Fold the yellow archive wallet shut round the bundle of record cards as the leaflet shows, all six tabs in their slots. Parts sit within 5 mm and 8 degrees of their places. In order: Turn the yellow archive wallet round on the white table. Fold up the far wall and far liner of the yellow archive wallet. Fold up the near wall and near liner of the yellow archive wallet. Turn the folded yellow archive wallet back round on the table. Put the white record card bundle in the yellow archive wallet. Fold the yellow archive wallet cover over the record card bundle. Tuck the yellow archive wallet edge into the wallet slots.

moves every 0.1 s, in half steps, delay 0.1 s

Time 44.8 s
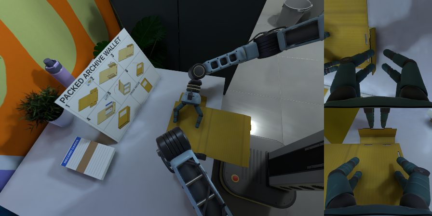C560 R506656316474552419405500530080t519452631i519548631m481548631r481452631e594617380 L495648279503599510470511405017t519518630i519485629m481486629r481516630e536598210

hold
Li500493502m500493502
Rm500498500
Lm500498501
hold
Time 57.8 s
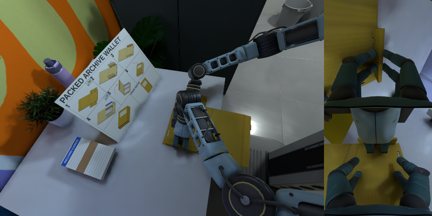C560 R506656316474552419405500530080t519452631i519548631m481548631r481452631e594617380 L498658290484586451474449418008t518515630i519491628m481491627r481514630e533599246

L500488498519500493500t500504500i500496500m500496500r500504500
R502504498 L499492496529500490500t500508500i500491501m500491501r500508500
R502478498r500503500 L499496494533500489500t500509500i500488502m500488502r500509500
R502464498 L497498494535500489500t500506500r500507500
R502456498i500499500m500499500 L499494494535500489500t500502501i500493502m500493502
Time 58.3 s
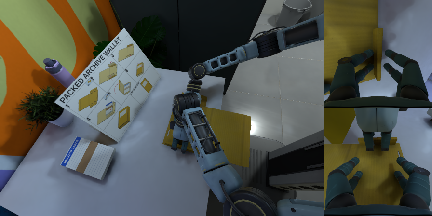C560 R506654316474553419405500530080t519452631i519548631m481547632r481454632e594616381 L498657290490594468471466410029t518525630i519479630m481479629r481524631e532599237

R507464509503494510500t500511500i500488500m500490499r500511499 L501492494535500491500e502500443
R510474525507486521500m500491499 L501492494535500491500t500500501i500498501m500498501
R514480536511478531500t500511500i500488500m500490499r500511500 L499492494535500489500
R515484544512474537500t500511500i500488500m500489500r500512500 L499490494535500489500i500499500
R517484544512474539500t500512500i500488500m500488500r500510500 L501476494531500489500
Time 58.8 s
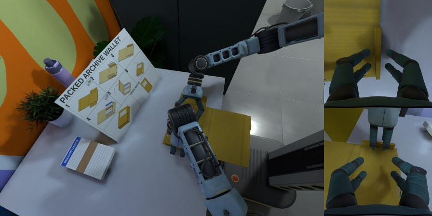C560 R508648321474553419403484520055t519465631i519535631m481536631r481466631e596615385 L498655290498600493469492405033t518525631i519476631m481476631r481525631e533600225

R517486546514474538500t500505500i500495500m500490500r500505500 L501458494527500492500t500501500i500498500m500498501
R517486546514474538500t500505500i500495500m500495500r500504500 L516454498521490489500t500513500i500487500m500486500r500513500
R517488546514472538500t500504499i500495499m500495499r500505499 L535466503516478485500t500523500i500477500m500476500r500523500
R515488546514472536500t500511497i500485496m500487496r500515496 L554482506511468480500
R515488546514472536500t500505499i500493499m500492499r500507499 L562490507511462476500r500514500
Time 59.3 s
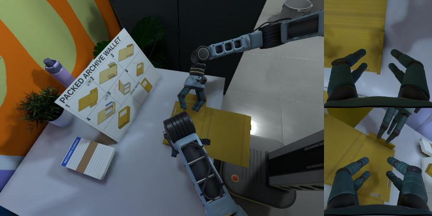C560 R511645331475554420410457499033t519476631i519524630m481525630r481476630e600613390 L502648290506599508479509403069t518544632i519458632m481458631r481542631e535600218

R515490546514474538500t500498501i500502501m500501501r500497501 L566492506510460474500
R517492546514474538500i500506502m500506502 L568492508510458474500
R517492546514472538500t500496501 L568492508511458476500m500499500
R517494546514472538500 L566492506511460476500
R517496546514472538500r500499500 L566494506510460474500
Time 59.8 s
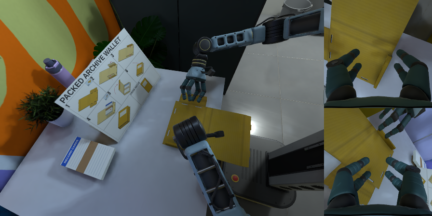C560 R514643340475555421425437479035t519474631i519525631m481525631r481475631e604612393 L515647292518597518508517402079t518548631i519452631m481452631r481547631e538604214

R515496544514474538500 L568494506510460474500
R515496544514474536500 L568496506510460474500
R517498546514474536500 L568496506510460474500
R517500546514472538500 L568496506513460476500e533512463
R517502546514472538500 L568496508513460476500
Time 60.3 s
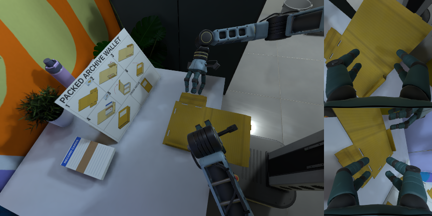C560 R517643350475557421451423460035t519474631i519525631m481526631r481474631e607610396 L529646293528590532540520410079t518548631i519452631m481452631r481547631e544608207

R515502546514472538500 L568498506511458476500
R515504544514474538500 L568498506510458474500
R514516536511480531500 L568500508510460474500
R509534521e504502499 L568500508512460474500
R505550507503494508500e497508492 L568502506513460476500
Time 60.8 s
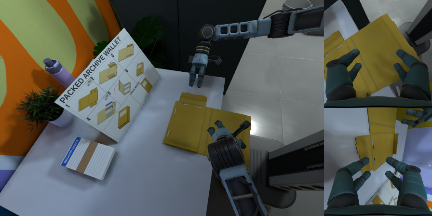C560 R520645359475557422480418446035t519474631i519525631m481526631r481474631e610610398 L543645296530582548568517429079t518548631i519452631m481452631r481548631e552610199

R502558500 L570502506513460476500
R502548498 L570504506511460476500
R502528500 L570504506510460474500
L570504508511460476500
L568506508513460476500
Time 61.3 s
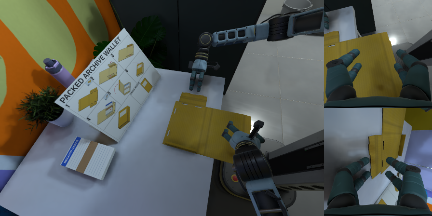C560 R520654360475557422483418445035t519474631i519525631m481526631r481474631e610612396 L557646297527573563588507453079t518548631i519452631m481452631r481548631e563611190

L555522506509468480500
L535548503506480487500
L516560500
L506556499
L502544498
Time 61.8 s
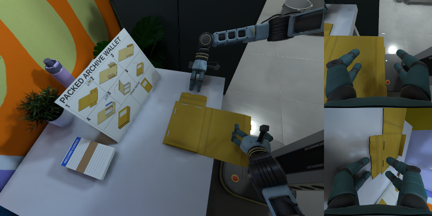C560 R520654360475557422483418445035t519474631i519525631m481526631r481474631e610612396 L566654299523566571595499470079t518548631i519452631m481452631r481548631e573612186

L500534500
L502524500
L502514500
hold
hold
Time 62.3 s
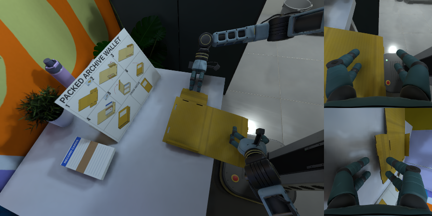C560 R520654360475557422483418445035t519474631i519525631m481526631r481474631e610612396 L566659299523566571595499470079t518548631i519452631m481452631r481548631e574613187

hold
hold
hold
R500498498
R499498496 L502498498
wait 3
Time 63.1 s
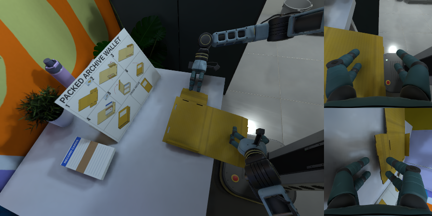C560 R520654359475557422483418445035t519474631i519525631m481526631r481474631e610612396 L566659298523567571595500470079t518548631i519452631m481452631r481548631e574613186

R497500482
R495502466
R491502457
R490502459
R494500471 L502492500m500501501
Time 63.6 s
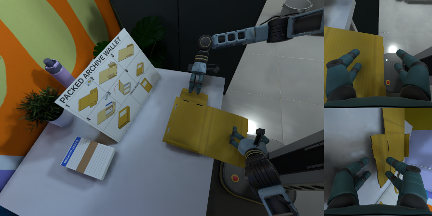C560 R519655355475557422483418445035t519474631i519525631m481526631r481474631e609613395 L566659298523567571595499470079t518548631i519452631m481452631r481548631e574613186

L502484500
L502474500
L502464500
L502448500m500500499
L496438503m500499499
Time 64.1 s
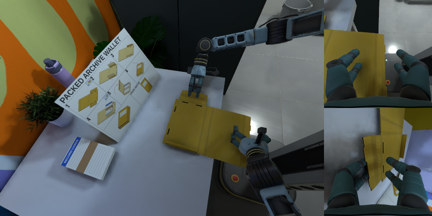C560 R518655352475557422483418445036t519474631i519525631m481526631r481474631e608613394 L566655298523567571595499470079t518548631i519452631m481453632r481548631e573612186

L467448521504500499500
L434470542506500499500
L408488558510500499500
L396496564510500497500
L395498566510500497500
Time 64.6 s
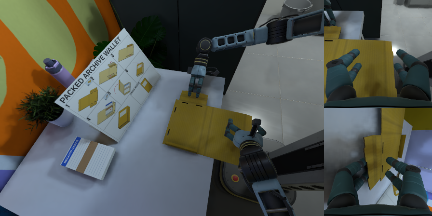C560 R518655352475557422483418445036t519474631i519525631m481526631r481474631e608613394 L555647306524564573595500469079t518548631i519452631m481452631r481548631e566617195

L397498566510500499500
L397498566510500499500
L395498566510498499500
L395498566510498499500
L395500566510498499500
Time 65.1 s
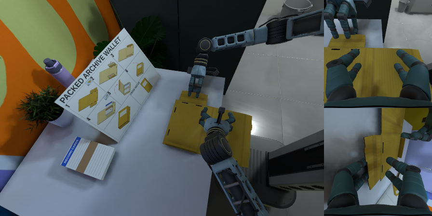C560 R518655352475557422483418445036t519474631i519525631m481526631r481474631e608613394 L535647318526559577595499469079t518548631i519452631m481452631r481548631e557621209

L395500566510498499500
L402504563510498499500
L430520545
L465540521
L489548506
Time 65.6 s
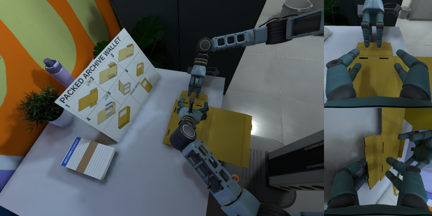C560 R518655352475557422483418445036t519474631i519525631m481526631r481474631e608613394 L513648333527553581595499469079t518548631i519452631m481452631r481548631e548619230

L500546498
L500540498
L502534498
L502524498
hold
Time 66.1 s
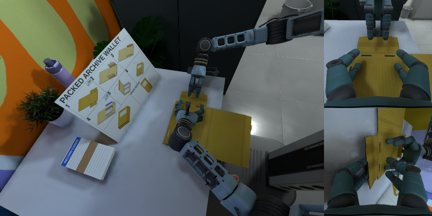C560 R518655352475557422483418445036t519473631i519525631m481526631r481473631e608613394 L512656333526552581595500469079t518548631i519452631m481452631r481548631e550621232

hold
Lm500500501
Rr500502500
Rt500502499r500502499
R499494494
R496484486r500503499
R495476479
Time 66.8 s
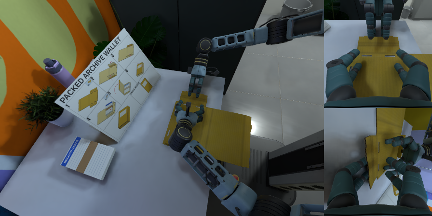C560 R518655352475557422483418445036t519473631i519525631m481526631r481473631e608613394 L512656333526552581595500470079t518548631i519452631m481452631r481548631e550621232

R492470473 Lm500499500
R491474469
R491480469t500503500r500504500
R494488475t500503500r500504500 Lm500499500
Rr500504500 Lr500499501
